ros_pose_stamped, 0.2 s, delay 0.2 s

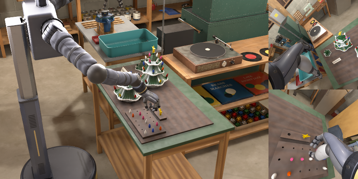R 532 -392 895, -6 4 -100, 93 -35 -7, 18, tips 15 30 124, 24 63 125, 7 63 125, -10 40 66, -22 39 60. L 520 241 1308, 0 0 -100, -100 0 0, 96, tips 15 12 123, 21 -106 124, 4 -106 125, -13 -107 122, -28 -104 102. Base. Camera -143 -1928 2037, 30 80 -52, 94 -35 -1
right_pose: {position: {x: 0.5319, y: -0.3921, z: 0.8954}, orientation: {x: -0.822, y: -0.568, z: 0.012, w: 0.031}}
right_gripper: {position: 0.0182}
right_thumb: {thumb_x: 0.0150, thumb_y: 0.0301, thumb_z: 0.1238}
right_index: {index_x: 0.0237, index_y: 0.0632, index_z: 0.1253}
right_middle: {middle_x: 0.0068, middle_y: 0.0633, middle_z: 0.1249}
right_ring: {ring_x: -0.0101, ring_y: 0.0404, ring_z: 0.0659}
right_little: {little_x: -0.0215, little_y: 0.0388, little_z: 0.0598}
left_pose: {position: {x: 0.5203, y: 0.2412, z: 1.3081}, orientation: {x: 0.707, y: -0.707, z: 0.000, w: 0.001}}
left_gripper: {position: 0.0960}
left_thumb: {thumb_x: 0.0151, thumb_y: 0.0120, thumb_z: 0.1231}
left_index: {index_x: 0.0211, index_y: -0.1057, index_z: 0.1242}
left_middle: {middle_x: 0.0040, middle_y: -0.1062, middle_z: 0.1253}
left_ring: {ring_x: -0.0125, ring_y: -0.1069, ring_z: 0.1215}
left_little: {little_x: -0.0281, little_y: -0.1044, little_z: 0.1022}
base: {forward: 0.0000, left: 0.0000, turn_left: 0.000}

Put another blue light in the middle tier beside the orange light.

right_pose: {position: {x: 0.4974, y: -0.4583, z: 0.8665}, orientation: {x: -0.861, y: -0.508, z: -0.001, w: 0.000}}
right_gripper: {position: 0.0184}
right_thumb: {thumb_x: 0.0149, thumb_y: 0.0299, thumb_z: 0.1238}
right_index: {index_x: 0.0236, index_y: 0.0633, index_z: 0.1253}
right_middle: {middle_x: 0.0068, middle_y: 0.0634, middle_z: 0.1249}
right_ring: {ring_x: -0.0101, ring_y: 0.0405, ring_z: 0.0653}
right_little: {little_x: -0.0213, little_y: 0.0387, little_z: 0.0598}
